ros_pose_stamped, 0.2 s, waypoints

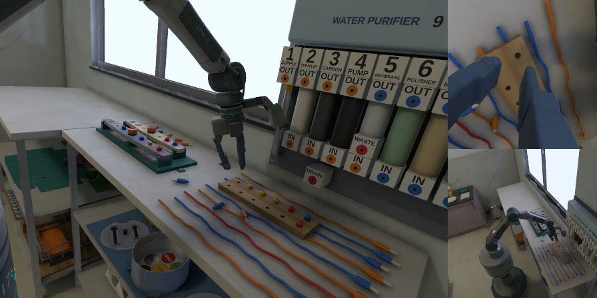R 700 67 919, 27 -12 -96, 87 -41 29, 27. Base. Camera 292 -493 1197, 50 80 -33, 87 -48 15
pose: {position: {x: 0.7003, y: 0.0672, z: 0.9188}, orientation: {x: 0.834, y: 0.531, z: 0.081, w: 0.124}}
gripper: {position: 0.0267}
base: {forward: 0.0000, left: 0.0000, turn_left: 0.000}

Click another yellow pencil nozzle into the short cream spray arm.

pose: {position: {x: 0.7203, y: 0.0318, z: 0.9022}, orientation: {x: 0.845, y: 0.513, z: 0.076, w: 0.128}}
